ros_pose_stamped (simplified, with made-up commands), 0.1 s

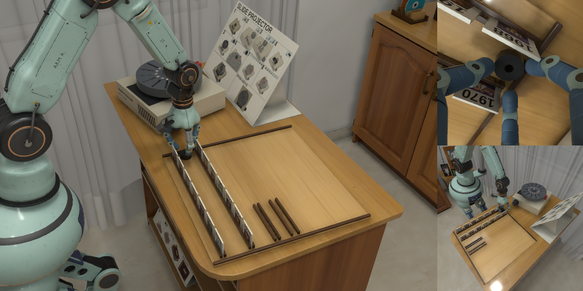R 389 66 47, 0 -1 -100, 6 100 -1, 37, tips 0 -26 147, 23 13 147, -23 13 147. Base. Camera 9 -994 918, 33 72 -61, 91 -42 0
pose: {position: {x: 0.3895, y: 0.0664, z: 0.0470}, orientation: {x: 0.032, y: 0.999, z: -0.003, w: 0.001}}
gripper: {position: 0.0370}
thumb: {thumb_x: 0.0000, thumb_y: -0.0265, thumb_z: 0.1466}
index: {index_x: 0.0228, index_y: 0.0131, index_z: 0.1467}
middle: {middle_x: -0.0232, middle_y: 0.0133, middle_z: 0.1468}
base: {forward: 0.0000, left: 0.0000, turn_left: 0.000}

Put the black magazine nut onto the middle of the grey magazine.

pose: {position: {x: 0.3891, y: 0.0660, z: 0.0395}, orientation: {x: 0.034, y: 0.999, z: -0.003, w: 0.001}}
thumb: {thumb_x: 0.0000, thumb_y: -0.0266, thumb_z: 0.1466}
index: {index_x: 0.0226, index_y: 0.0131, index_z: 0.1468}
middle: {middle_x: -0.0228, middle_y: 0.0129, middle_z: 0.1467}
